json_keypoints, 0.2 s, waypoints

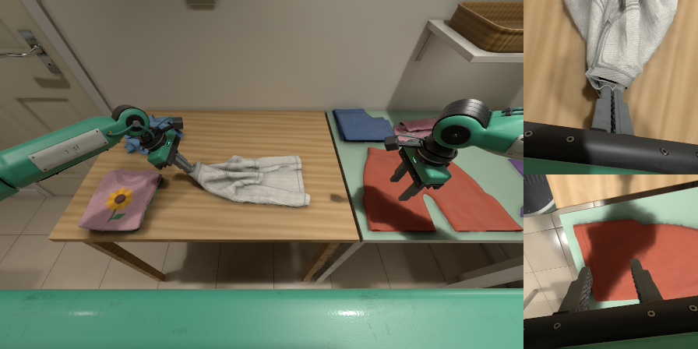R 438 -363 135, -1 2 -100, 100 -1 -1, 49. L 558 236 69, 0 -44 -90, -100 0 1, 2. Base. Head 0 53. Camera 128 0 601, 60 0 -80, 0 -100 0
{"right": {"points": [438.8, -365.2, 255.0, 403.5, -363.0, 135.3, 472.1, -363.4, 134.7]}, "left": {"points": [558.1, 288.6, 177.2, 546.5, 236.2, 69.3, 568.7, 236.3, 69.1]}, "base": [0.0, 0.0, 0.000], "head": [-0.001, 0.921]}

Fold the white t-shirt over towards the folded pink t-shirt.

{"right": {"points": [439.0, -365.5, 254.8, 403.7, -363.2, 135.2, 472.3, -363.6, 134.6]}, "left": {"points": [559.2, 306.4, 152.3, 547.7, 252.2, 45.3, 569.2, 252.2, 45.2]}, "base": [0.0, 0.2, 0.000], "head": [-0.003, 0.921]}
